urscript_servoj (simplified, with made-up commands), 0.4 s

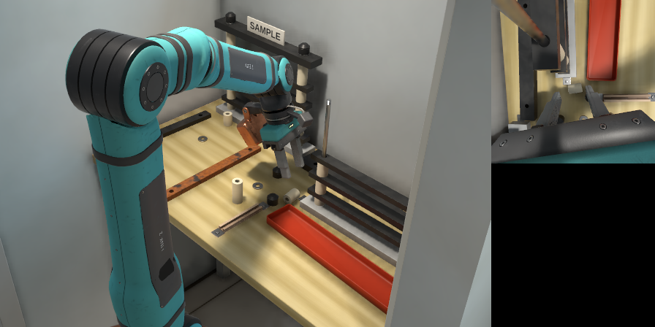R joints -18 -7 126 -20 65 -72, 522 82 96, 5 -31 -95, -99 -17 0, 46. Camera -393 -704 945, 57 59 -57, 72 -69 0
servoj([-0.3227, -0.1248, 2.2012, -0.3432, 1.1388, -1.2624])
rq_move(147)

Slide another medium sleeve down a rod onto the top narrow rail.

servoj([-0.3063, -0.0848, 2.2557, -0.3379, 1.0546, -1.1827])
rq_move(149)
